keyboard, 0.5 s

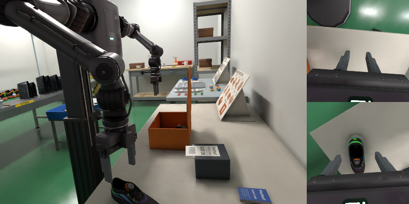R -114 312 516, -1 100 0, 56 1 83, 86. L 3 267 1361, -1 100 0, 23 0 97, 40. Base. Camera 1224, -2 23 97, 100 7 0

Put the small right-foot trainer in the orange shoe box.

R> a2 r1 w1 L> a2 w2 B 31 -20 -0.1
